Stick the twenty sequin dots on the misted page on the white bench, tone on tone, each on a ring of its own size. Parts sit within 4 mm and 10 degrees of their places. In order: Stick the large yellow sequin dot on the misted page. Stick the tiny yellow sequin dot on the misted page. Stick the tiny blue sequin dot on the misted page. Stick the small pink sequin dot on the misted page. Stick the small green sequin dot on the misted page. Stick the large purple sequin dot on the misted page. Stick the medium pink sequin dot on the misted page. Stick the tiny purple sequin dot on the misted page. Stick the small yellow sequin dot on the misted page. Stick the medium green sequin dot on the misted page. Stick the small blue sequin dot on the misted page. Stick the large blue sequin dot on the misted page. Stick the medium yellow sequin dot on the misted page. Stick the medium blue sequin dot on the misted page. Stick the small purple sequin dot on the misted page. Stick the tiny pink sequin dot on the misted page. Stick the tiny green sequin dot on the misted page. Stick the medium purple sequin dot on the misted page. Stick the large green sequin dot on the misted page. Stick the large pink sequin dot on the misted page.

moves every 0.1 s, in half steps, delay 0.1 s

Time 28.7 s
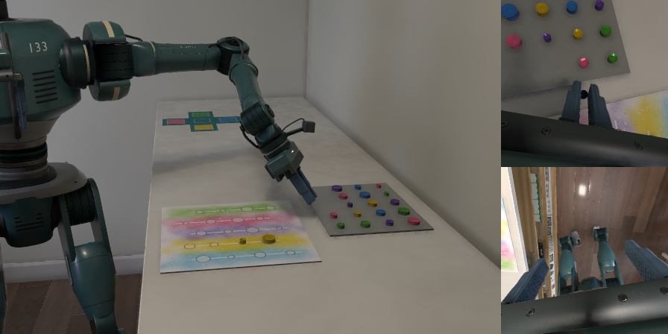C519 R388562469499600500410499456110e319517445 L532618528556582485474500403012e488548606

L422498424e534488425
Re500496500 L422500424e532482412
L422502424
L422502424
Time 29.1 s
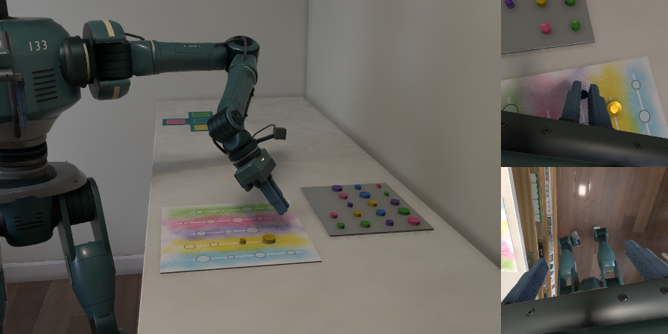C519 R388562469499600500410499456110e319516445 L515618513555582485474500403012e495545590

L421506426
L423506426e505492386
L425506427
L432506434
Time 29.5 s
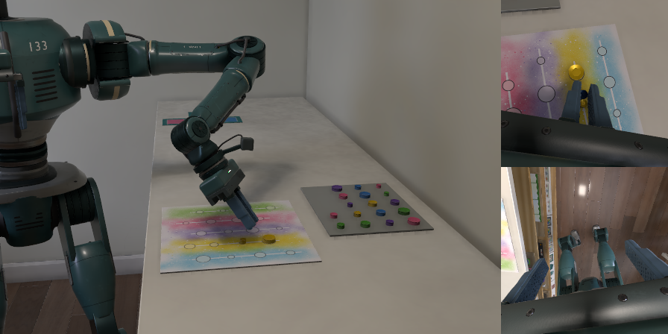C519 R388562469499600500410499456110e319517445 L499619497555582485474500403012e498544568

L447510448
L463512464
L478508479
L490504491
